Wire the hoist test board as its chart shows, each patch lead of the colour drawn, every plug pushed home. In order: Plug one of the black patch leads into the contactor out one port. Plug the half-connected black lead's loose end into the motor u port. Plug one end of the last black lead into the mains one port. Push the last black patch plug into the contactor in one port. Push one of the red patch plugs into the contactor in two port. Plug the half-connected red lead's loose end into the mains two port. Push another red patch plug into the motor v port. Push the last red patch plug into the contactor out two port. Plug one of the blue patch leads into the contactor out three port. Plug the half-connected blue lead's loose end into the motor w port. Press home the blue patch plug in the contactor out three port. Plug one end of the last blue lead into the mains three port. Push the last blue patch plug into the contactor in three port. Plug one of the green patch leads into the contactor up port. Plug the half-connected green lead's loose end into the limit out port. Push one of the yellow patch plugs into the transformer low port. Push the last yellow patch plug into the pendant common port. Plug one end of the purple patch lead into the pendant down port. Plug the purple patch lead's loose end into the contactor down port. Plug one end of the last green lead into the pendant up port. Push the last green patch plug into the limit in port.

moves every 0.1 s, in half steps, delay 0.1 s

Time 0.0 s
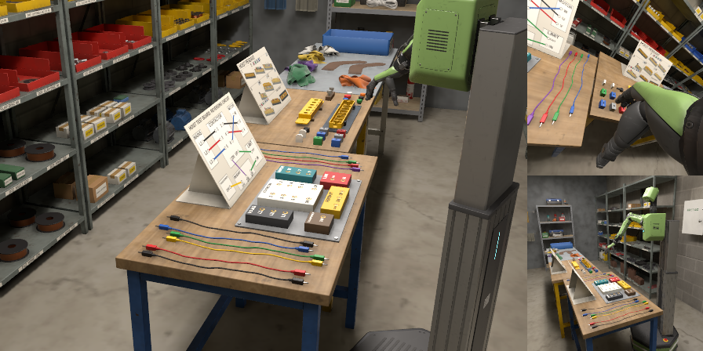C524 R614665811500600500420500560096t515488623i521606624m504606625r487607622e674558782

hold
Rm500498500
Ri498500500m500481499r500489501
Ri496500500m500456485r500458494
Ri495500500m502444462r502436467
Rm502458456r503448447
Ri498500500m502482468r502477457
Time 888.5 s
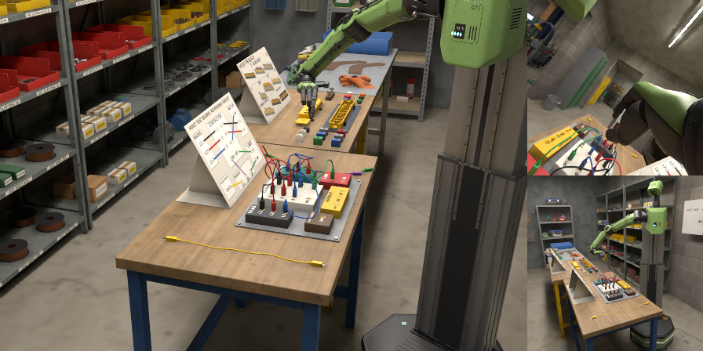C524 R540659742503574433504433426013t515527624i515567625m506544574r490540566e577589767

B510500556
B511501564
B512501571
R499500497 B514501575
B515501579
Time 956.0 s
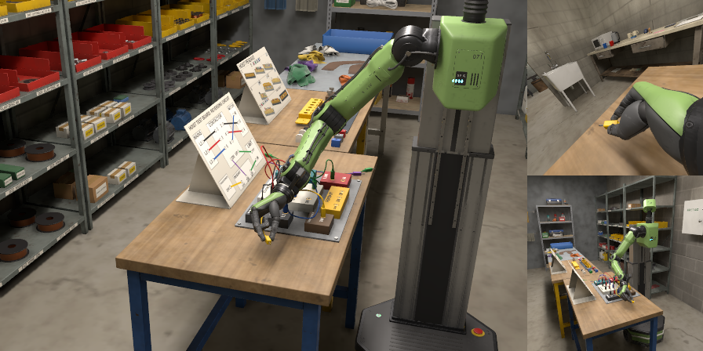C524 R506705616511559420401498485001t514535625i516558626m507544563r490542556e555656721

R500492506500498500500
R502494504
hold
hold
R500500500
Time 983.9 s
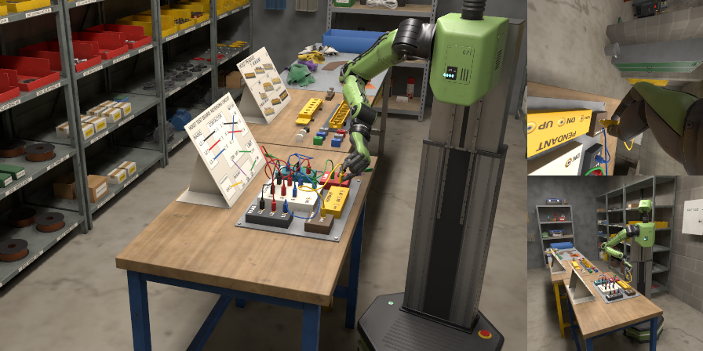C524 R565692686433568471545506411001t515535624i516559625m507545562r490543556e586640792

R494526495493526488500
R496530494494524490500
R498530495495518491500
R502528496496514494500
R501524498497508496500
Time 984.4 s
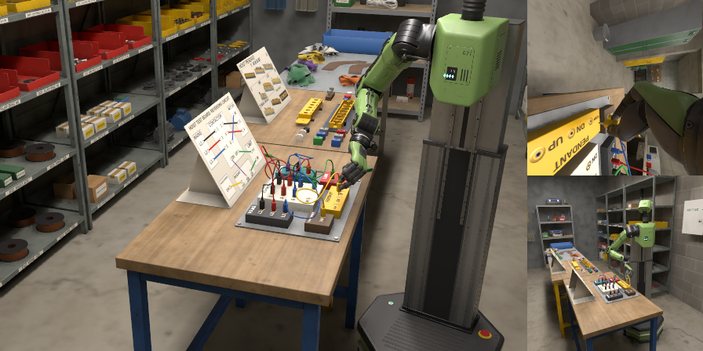C524 R564699685435573480528499404001t515535624i516559625m507545562r490543556e600651788

R503518499499506497500
R503510499498502499500
hold
R500500500500500500500
hold
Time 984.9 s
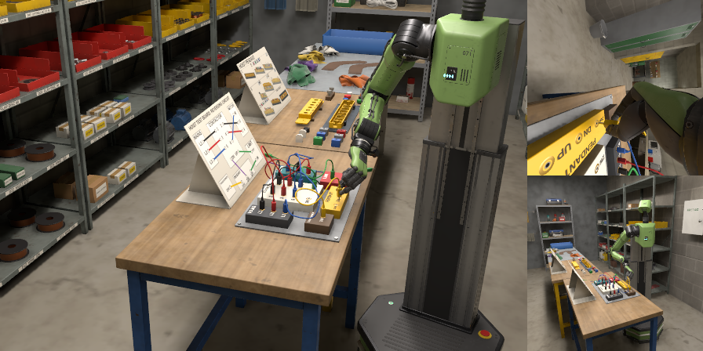C524 R564702685435574481525498403001t515535624i516559625m507545562r490543556e604653787

hold
R500500500
hold
R500500500499498502500
R496504498495492506500
R495508497493488510500
R495510497496492509500
R496508498
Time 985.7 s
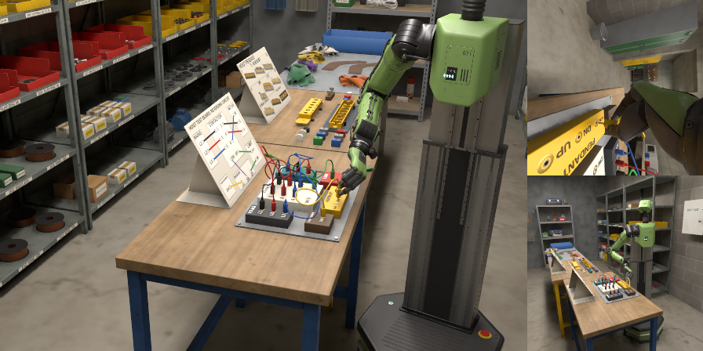C524 R563703684433570475531496405001t515535624i516559625m507545562r490543556e603652788

R497506496499502502500
R497504496
R497504496500504500500
R497504496
R498504495
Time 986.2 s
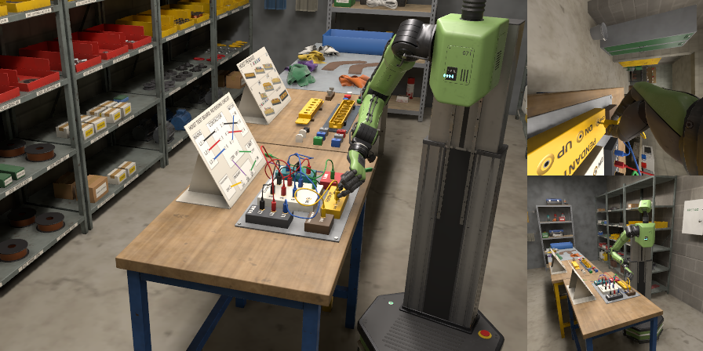C524 R562705684432570476530496405001t515535624i516559625m507545562r490543556e605654786

R497504496498502499500
hold
R500504500
R502504501
R502504501
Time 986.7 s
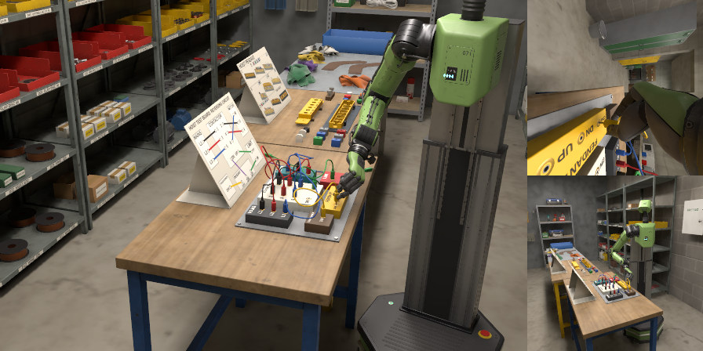C524 R562706683432570476529495404001t515535624i516559625m507545562r490543556e606655786

hold
hold
hold
R497506501502502501500t501513496i502485495
R497510501504502502500t502517494i503481492
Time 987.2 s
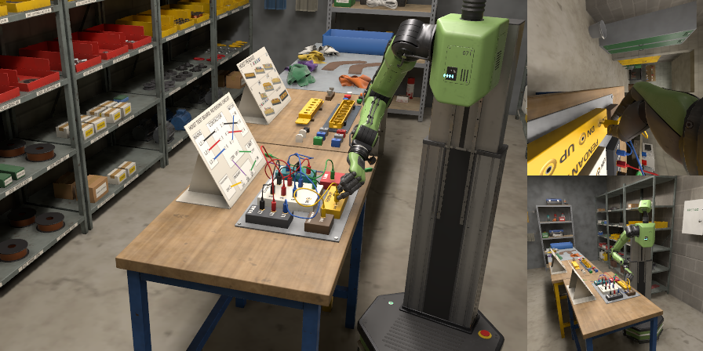C524 R562706683432570476529495404001t515535624i516559625m507545562r490543556e606655785

R497512501t503521492i504478490
R498512504503502499500t504523490i505475488
R498510504t504527489i505473487
R498512504503502499500t504529487i504471485
Rt505529487
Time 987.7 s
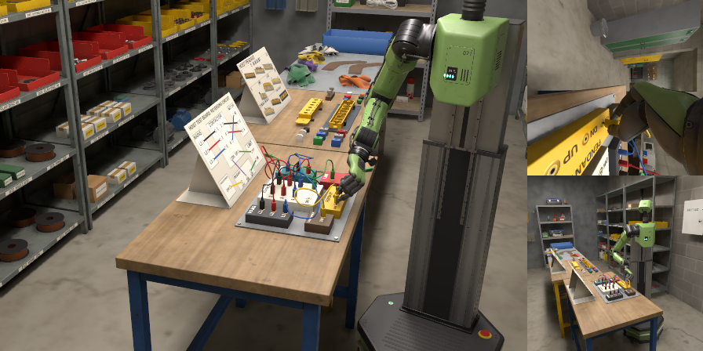C524 R562707683432570478527497404000t514536624i516558625m507545562r490543556e608656784

hold
R496508505
hold
hold
R497506505
